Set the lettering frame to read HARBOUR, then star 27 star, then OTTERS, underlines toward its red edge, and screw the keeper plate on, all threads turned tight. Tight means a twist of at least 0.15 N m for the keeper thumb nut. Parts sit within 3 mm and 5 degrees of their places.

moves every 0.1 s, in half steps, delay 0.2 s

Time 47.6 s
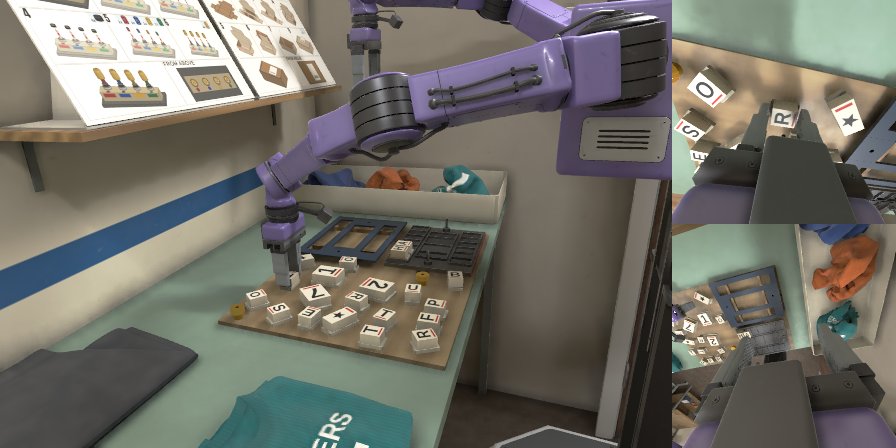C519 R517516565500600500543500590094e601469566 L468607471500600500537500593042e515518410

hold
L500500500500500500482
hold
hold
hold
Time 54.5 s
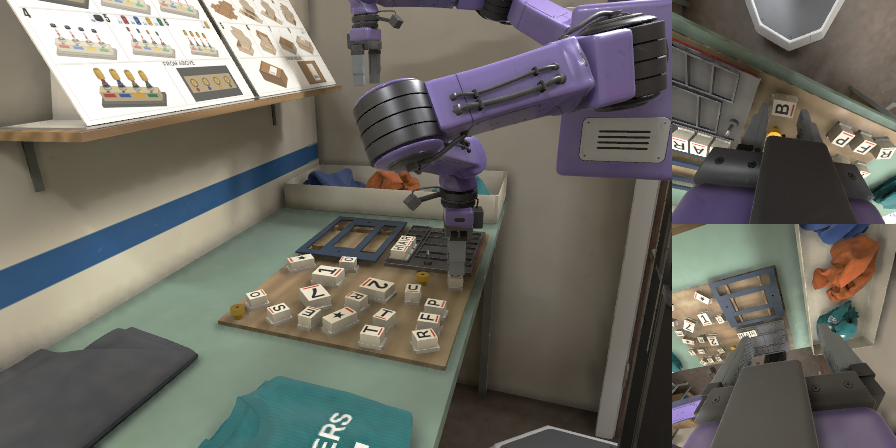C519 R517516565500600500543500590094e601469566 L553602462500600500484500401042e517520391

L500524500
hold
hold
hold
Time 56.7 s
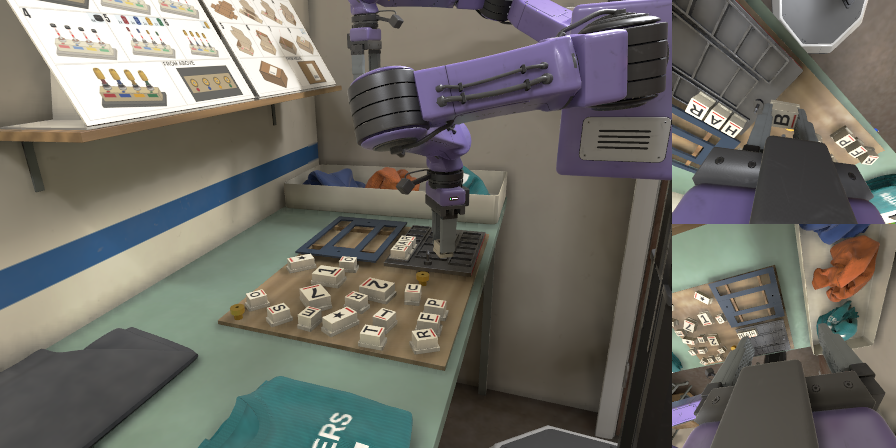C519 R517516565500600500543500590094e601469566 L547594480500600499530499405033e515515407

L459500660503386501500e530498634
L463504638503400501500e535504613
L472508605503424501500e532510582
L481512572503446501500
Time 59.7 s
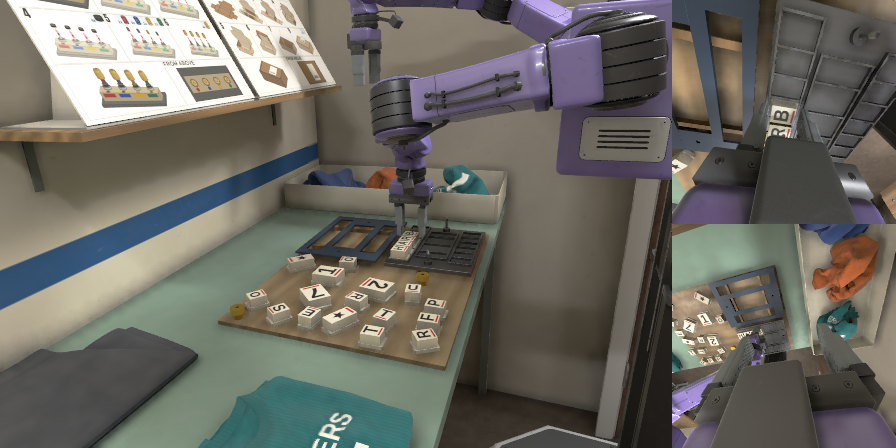C519 R517516565500600500543500590094e601469566 L538600514500600500592500462042e523518436

L435486454500494500500
L409492436500492500500e473492429
L391496422500492500500e472494416
L379498414500490500500e475500409
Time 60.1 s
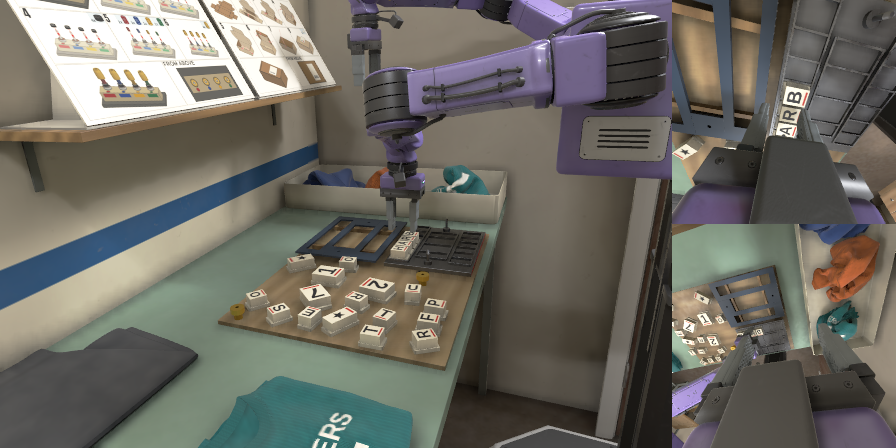C519 R517516565500600500543500590094e601469566 L529597508500600500593500464042e519516429

L376500411500490500500e481498411
L385504418500490500500e486500426
L399512427500492500500e492504441
L425520445498494501500e498510460
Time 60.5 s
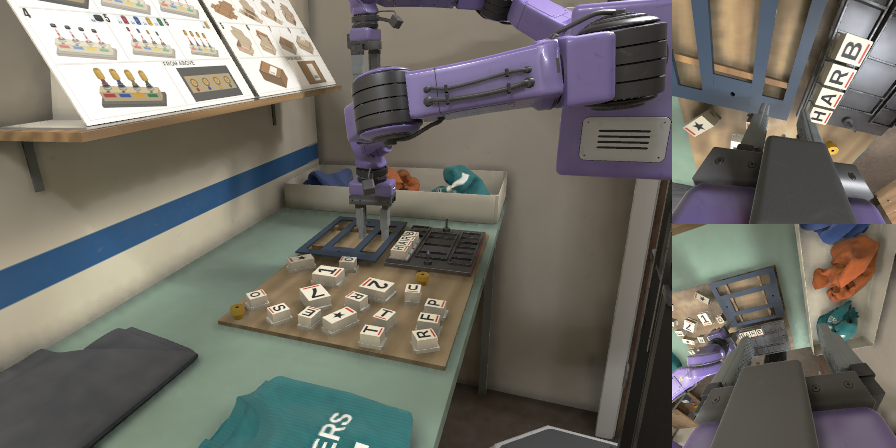C519 R517516565500600500543500590094e601469566 L510597495500600500595500469042e516516415

L449522462
L472518478
L485510489500498500500
hold
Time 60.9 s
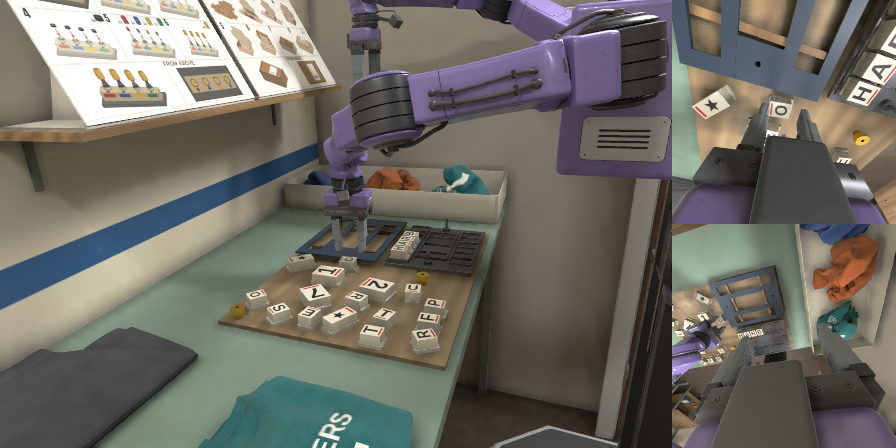C519 R517516565500600500543500590094e601469566 L500600488500600500596500472042e515517410

hold
hold
L500518500
L501536502
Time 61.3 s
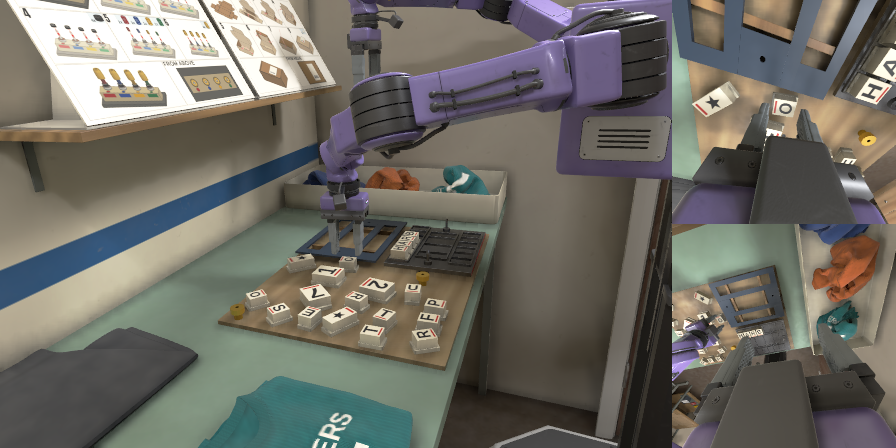C519 R517516565500600500543500590094e601469566 L499600487500600500596500472042e515517410

L503542501
L500536500
L500522500
hold
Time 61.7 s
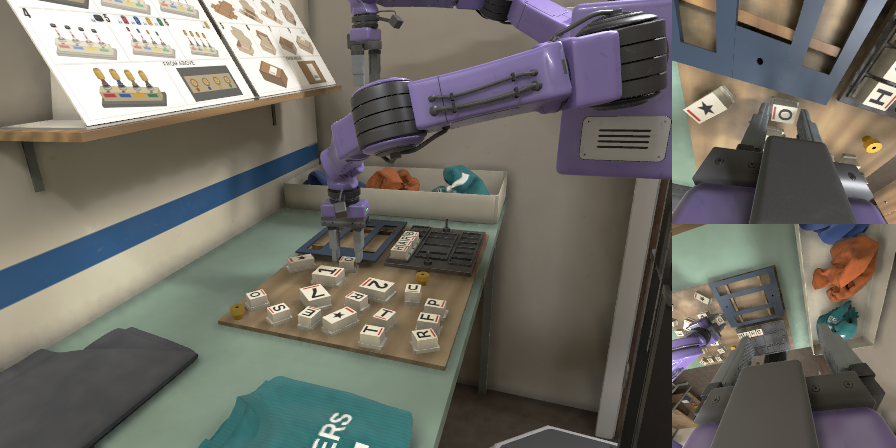C519 R517516565500600500543500590094e601469566 L499606487500600500596500472042e516520411

hold
L500502500
hold
hold
L500500500500500500482
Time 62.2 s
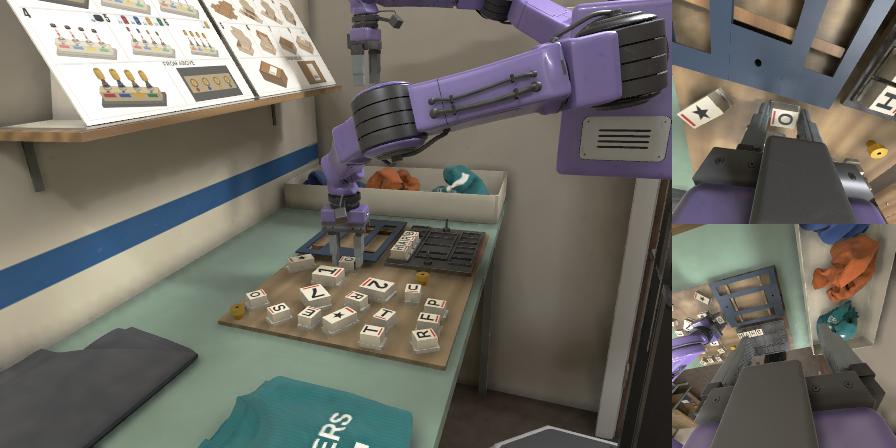C519 R517516565500600500543500590094e601469566 L499607487500600500596500472042e516520411

hold
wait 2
L500496500
L500480500
L500460500e496484489
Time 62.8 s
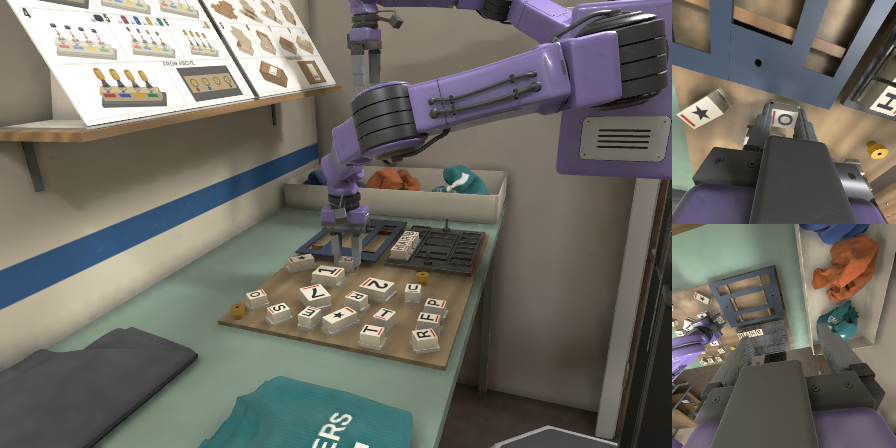C519 R517516565500600500543500590094e601469566 L499607487500600500596500472033e516520411

L500444500e494476490
L502438499500502500500e494474490
L506444504500510500500e495474493
L512458508500524500500e497484499
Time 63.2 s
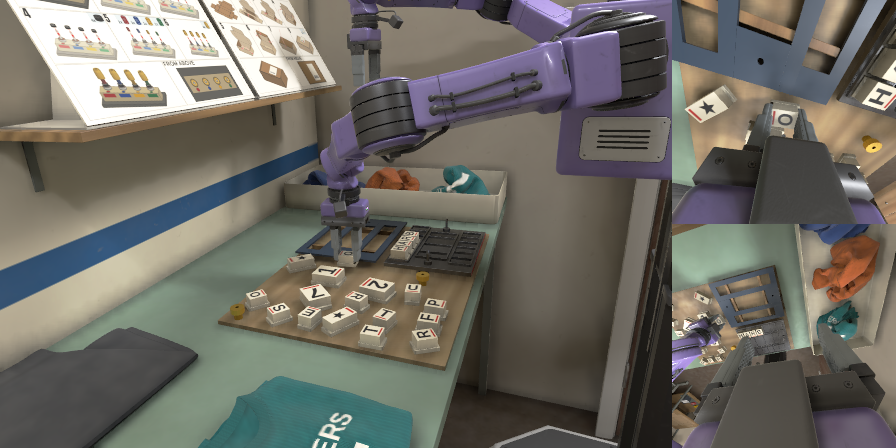C519 R517516565500600500543500590094e601469566 L499601487500600500596500472033e515517410

L522470519500550500500e499492509
L534482528500576500500e501500519
L547490540500606500500e504514528
L557494549500628500500e507520536
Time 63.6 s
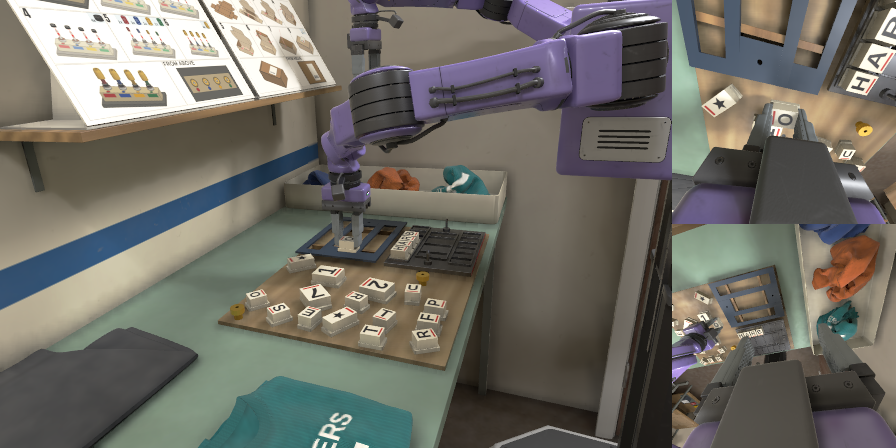C519 R517516565500600500543500590094e601469566 L501595489500600500590500457033e515515410

L565498552500642500500e509522539
L567498556500648500500e511524545
L568500555500650500500e514526546
L567500558501650502500e516526552
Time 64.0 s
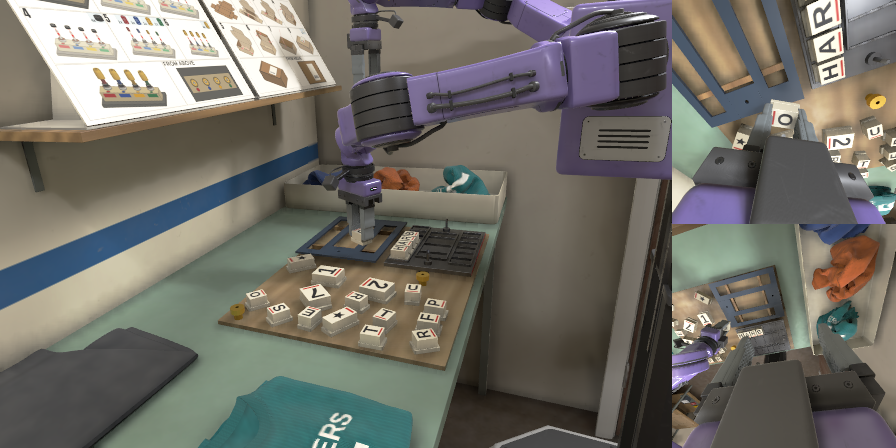C519 R517516565500600500543500590094e601469566 L510594496500600500542500409033e516518416

L568500555500652500500e518524551
L569500557502652499500e519526550
L568500555502652499500e522526552
L567500556502652499500e525526553
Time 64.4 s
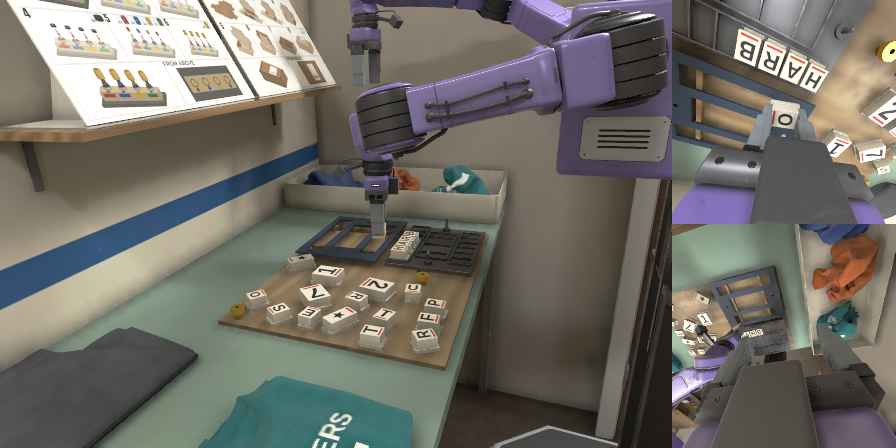C519 R517516565500600500543500590094e601469566 L521594505500600499462499408033e519522424

L567498556500652500500e528526551
L567500556500648500500e532524554
L563502551500636500500e532524550
L553506544502620499500e528518545
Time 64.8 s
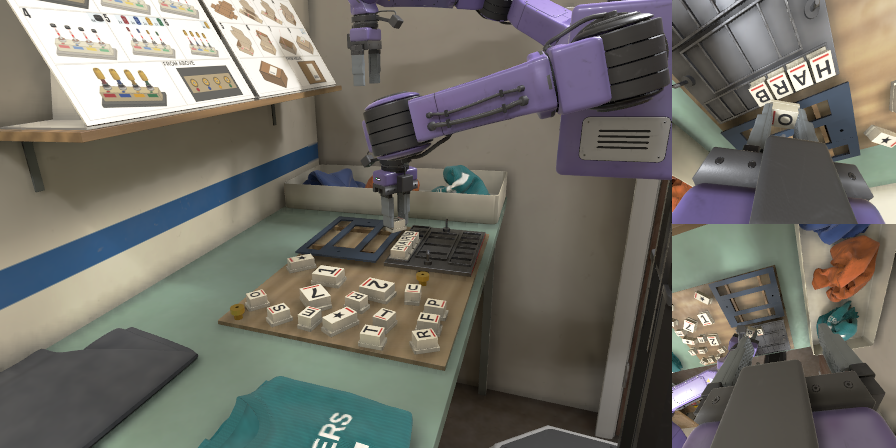C519 R517516565500600500543500590094e601469566 L531594514500600500406500466033e523526433

L541510534502592499500e523518532
L528514522502564499500e518516525
L515510511501536502500e511512513
L508506505
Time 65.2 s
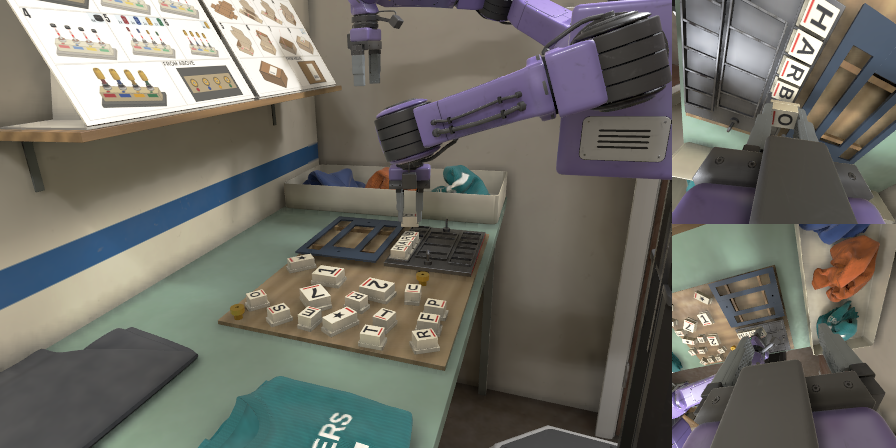C519 R517516565500600500543500590094e601469566 L540595521500600500404500528033e527529439

L503502501500506500500
hold
L500500500
hold
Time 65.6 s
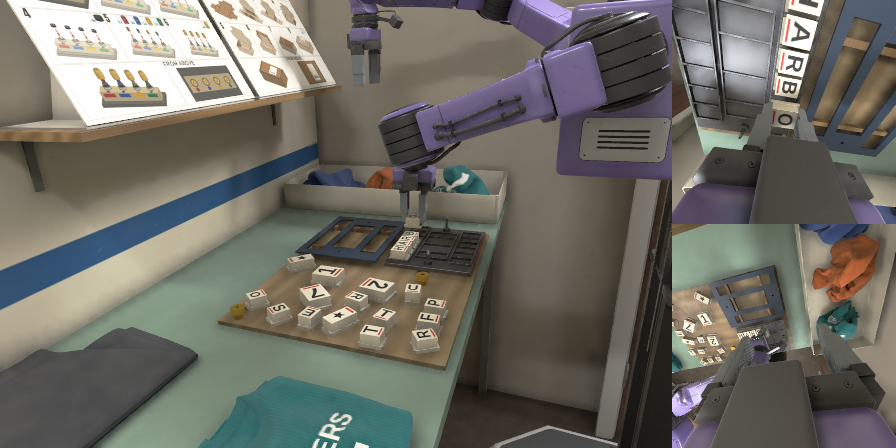C519 R517516565500600500543500590094e601469566 L541596522500600500408500539033e528530440

L502502499
L502516499
L500532500
L501540502
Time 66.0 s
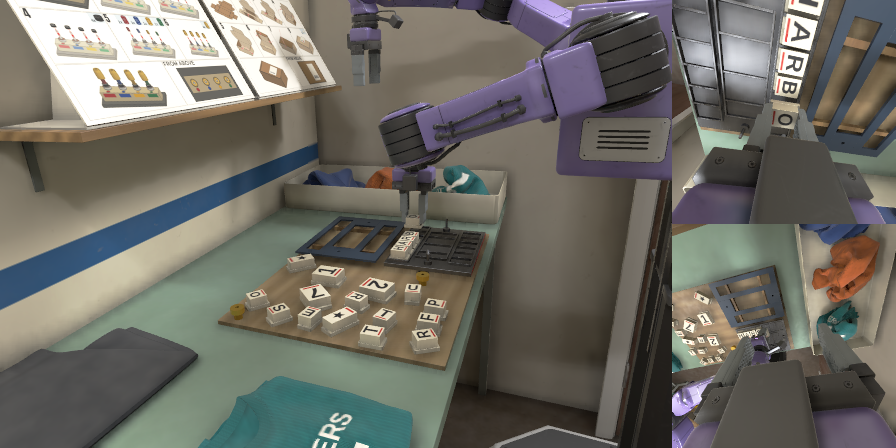C519 R517516565500600500543500590094e601469566 L541597522500600500408500538033e528530440

L501538502
L500530500
L500524500
hold
